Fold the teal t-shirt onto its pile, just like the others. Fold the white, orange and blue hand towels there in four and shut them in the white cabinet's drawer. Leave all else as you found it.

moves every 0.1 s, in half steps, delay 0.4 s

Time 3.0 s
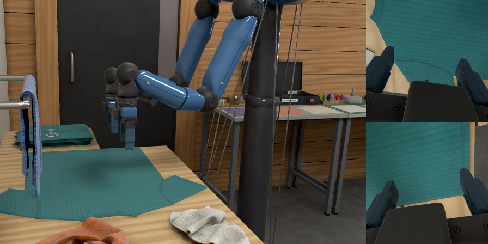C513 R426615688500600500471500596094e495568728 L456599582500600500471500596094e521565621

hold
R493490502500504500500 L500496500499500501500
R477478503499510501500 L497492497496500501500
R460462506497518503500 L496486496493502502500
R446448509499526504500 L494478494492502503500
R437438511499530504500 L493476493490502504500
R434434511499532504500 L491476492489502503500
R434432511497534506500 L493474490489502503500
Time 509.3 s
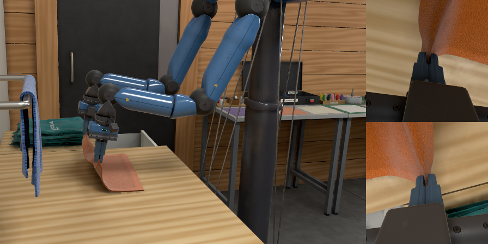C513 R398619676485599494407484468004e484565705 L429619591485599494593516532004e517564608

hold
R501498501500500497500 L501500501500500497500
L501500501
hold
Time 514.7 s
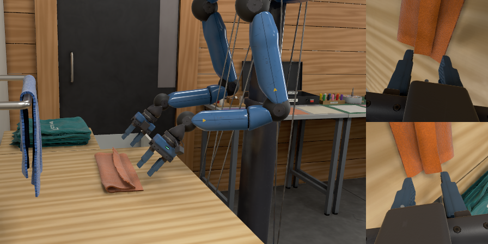C513 R442628692438576481428435477040e553566727 L469628604437575480572566522040e584568614

L497500500
hold
hold
R494500497501502496480 L496500499501500496474
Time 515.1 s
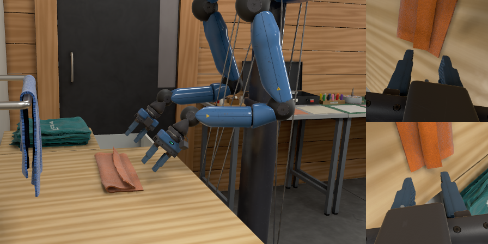C513 R445625693438576481427436477040e556565728 L472625605439577481573564522040e587567614

R490500493501506490500 L489500497503500491500
R484500490501508484500 L482502496504498487500
R480500489501508482500 L477502498505498483500
R476500488501510479500 L473500496505500480500
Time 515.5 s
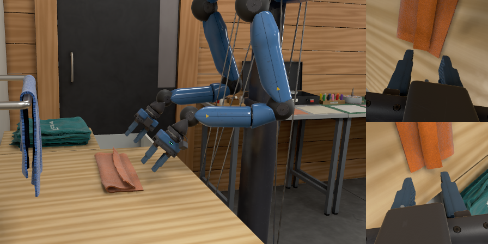C513 R445625693439577481427436477040e555565728 L472625605439577481574564523040e586568614

R473500485501512476500 L472500495507502476500
R470498482502514472500 L469500495508500474500
R471498481504514470500 L466498495508500472500
R470498479504514470500 L465498493508500472500
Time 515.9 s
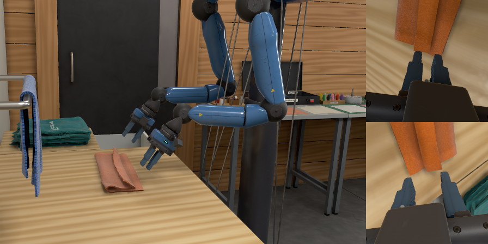C513 R442625691446583484420444481040e548568726 L468625604446582483579557525014e580570615

R467498479502516469500 L465498493508500472500
R469498481502516469500 L465500493508500472500
R470502482501516470500 L465502493509500473500
R469510484504518473500 L466510492509500473500
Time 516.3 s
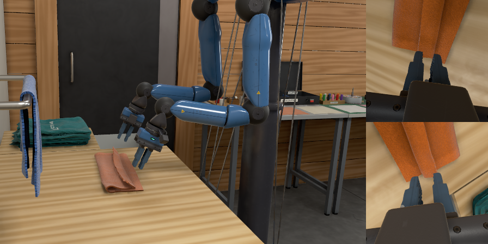C513 R435625686465593492407464490020e527573719 L460625603466593489589536528014e558573615

R464518488505518474500 L464518491508500474500
R464524488508520474500 L463524489507500476500
R466526489507522476500 L466528489507500476500
R474532492507520479500 L476532493507500479500
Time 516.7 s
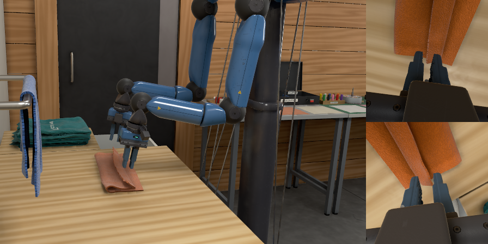C513 R427626682487599496401487502020e508572712 L452626601486599496595514529014e537571612

R489536497505520483500 L489536497505500483500
R509534503505520489500 L509536503503500489500
R526530508504518493500 L527530507501500493500
R541516512501516499500 L541516512
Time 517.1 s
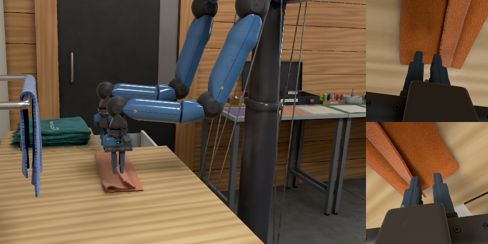C513 R421630680504600502401503516020e493569707 L445631599504600501595496529014e522567610

R551504516501514501500 L551504516
R555500518503514503500 L554500516
R554498516501514504500 L554500516499500504500
R553498515499516507500 L553498515497500509500
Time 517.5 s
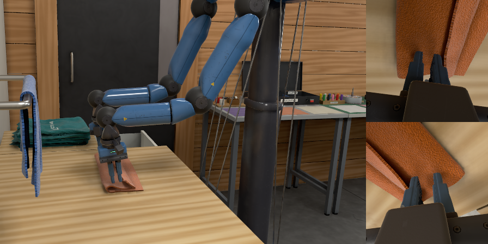C513 R421638680515599505406513530020e487566704 L446639599514599504595486529014e516564609

R550498515497518511500 L550496515497500511500
R545492513499520513500 L545492513497500511500
R541486512497520511500 L541486512496500510500
R528478508497522511500 L530476509496500510500
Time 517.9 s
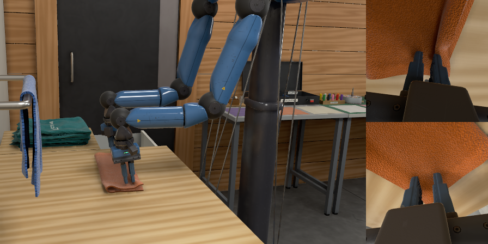C513 R434639684512599504410510542020e503571710 L459639603512599503595488529014e533570612

R517470505499524510500 L518468507499500510500
R513468504497524509500 L510470504499500507500
R511474503497520506500 L509474503497500506500
R507478501499516504500 L507478501497500506500
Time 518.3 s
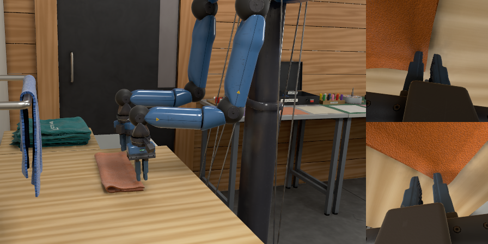C513 R444636687503600501417503556020e518573716 L469637606503600500596497530014e548573614

R504482501499512504500 L507484501499500504500
L504490501
R501498501
hold
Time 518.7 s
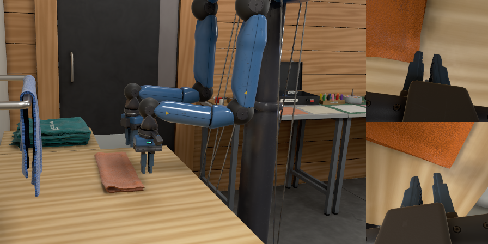C513 R447630688497600499428499569020e523573718 L471630607497600498596504529014e554573614

hold
R489502497500506500522 L498488490500500506500
R476504493501514499500 L495474479497500511500
R463504489500520497500 L494460469495500517500
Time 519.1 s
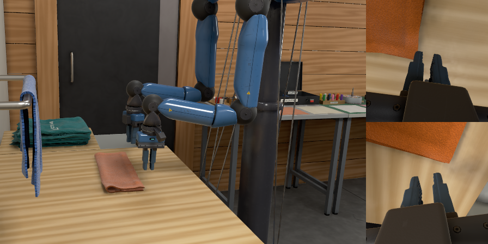C513 R447628688496600499430498572020e524573718 L472628607495600498595505529014e554573615

R455504487500526497500 L491450461495500520500
R452506487500528497500 L492446456495500520500
R452506487500528497500 L492446456493500521500
R455508487500526497500 L492446459493500521500
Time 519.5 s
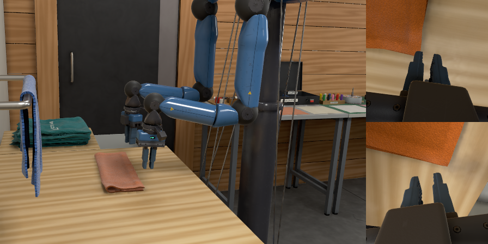C513 R444629687496600499436498576020e519573716 L471624604489599497595511529014e558573615

R459512488500524497500 L491444461493500521500
R469518492500520497500 L491442461492500523500
R479524493500514500500 L489442462492500523500
R486528495500510500500 L490440465492498523500
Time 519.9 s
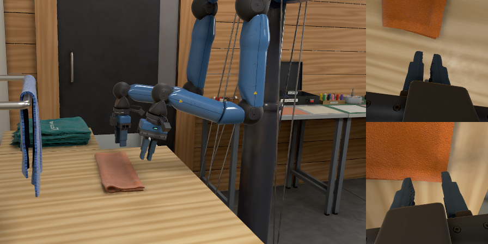C513 R433630684499600500453500588042e507572712 L470613595474596492592528528014e562573616

R489528497500508500500 L488440466493498524500
R490524499500508500500 L491452472495500520500
R493518499500506503500 L494466480496500513500
R496510499 L496482490496500507500
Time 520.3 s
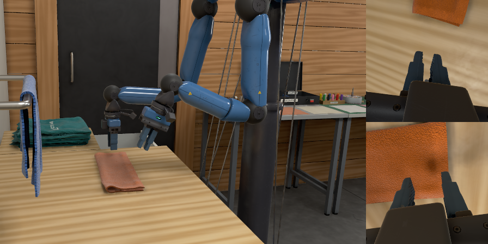C513 R426635682500600500466500594042e501571709 L467600586457590487586544527014e565573618

R500502500500500500500 L499494496
hold
hold
R503504500
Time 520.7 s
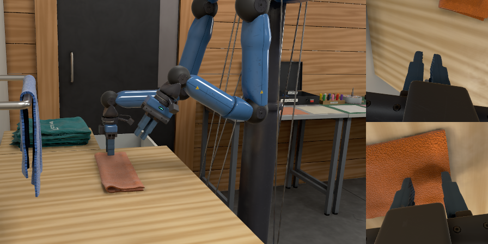C513 R425640681500600500470500596042e499570709 L466590580446583484579556525014e565572619

R506506500
R507508498
R504506499
R503504500
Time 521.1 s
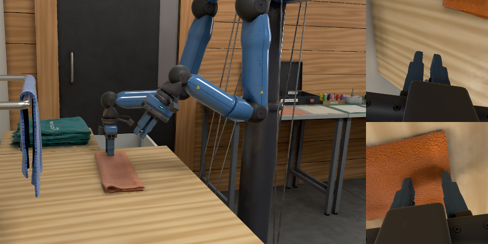C513 R424640681500600500470500596042e499570709 L466590580446582483579557524014e565572619

hold
hold
hold
hold
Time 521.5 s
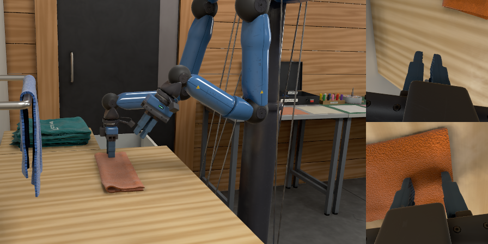C513 R425642681500600500470500596042e500571709 L466590580446582483579557524014e565572619

R501502499500502500500
R501504499
R500504500
R500504500
R500504500
R500504500
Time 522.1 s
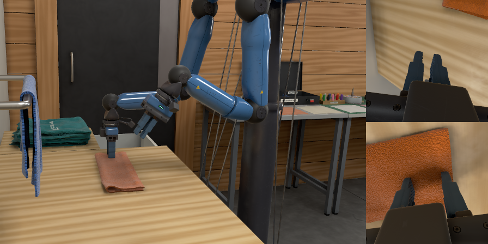C513 R426642681500600500471500596042e500571709 L466590580446582483579557524014e565572619

hold
R500504500
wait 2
R500504500500500500494
hold
R500506500
hold
R501506501500500500493
hold
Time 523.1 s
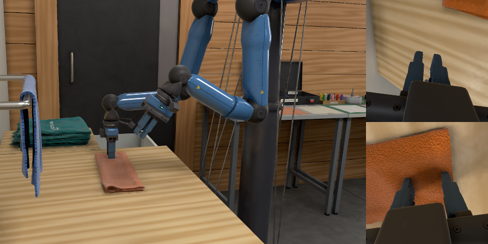C513 R426643681500600500471500596042e499570709 L466590580446582483579557524014e565572619

R501506501500500500493
hold
R501506501501500499493
hold
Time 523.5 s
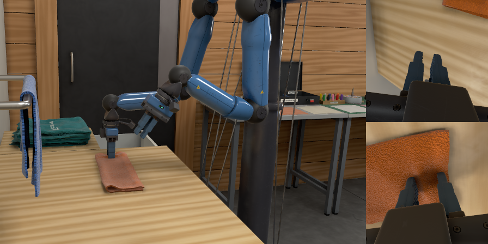C513 R426643681500600500471500596031e499570709 L466590580446582483579557524014e565572619

R500506500500498500493
hold
hold
hold
